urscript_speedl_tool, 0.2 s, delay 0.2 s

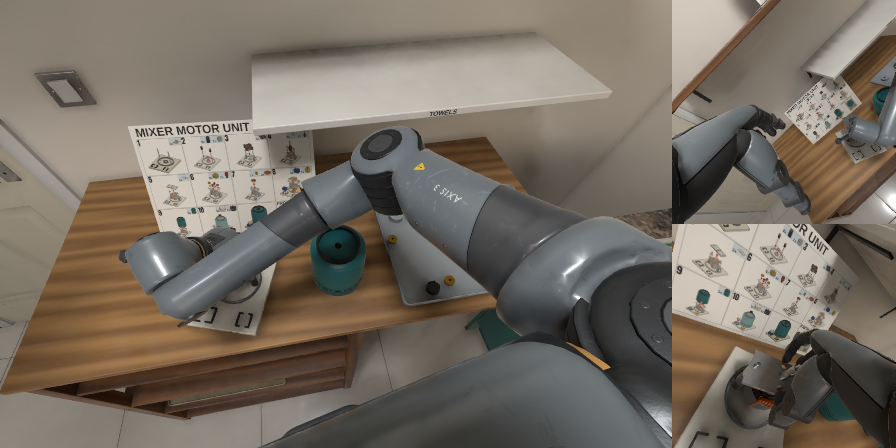R -234 577 324, 0 100 1, 33 -1 95, 28, tips 17 17 108, 27 77 110, 6 45 63, -14 43 56. L -423 104 136, -1 100 0, -1 0 -100, 96, tips 17 13 122, 29 -106 123, 6 -107 125, -18 -107 121. Base. Head -20 54. Camera 1591, 0 80 59, 100 0 0

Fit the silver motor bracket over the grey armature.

speedl(in_tool([0.003, -0.001, 0.011, 0.00, 0.00, 0.00]), a=5) # right
rq_move(220) # right
set_thumb([0.000, 0.000, 0.000]) # right
set_index([0.000, 0.000, 0.000]) # right
set_middle([0.000, 0.000, 0.000]) # right
set_ring([0.000, 0.000, 0.000]) # right
speedl(in_tool([0.000, 0.000, 0.000, 0.00, 0.00, 0.00]), a=5) # left
rq_move(0) # left
set_thumb([0.000, 0.000, 0.000]) # left
set_index([0.000, 0.000, 0.000]) # left
set_middle([0.000, 0.000, 0.000]) # left
set_ring([0.000, 0.000, 0.000]) # left
set_base([0.000, 0.000, 0.00])
set_head([0.00, 0.00])
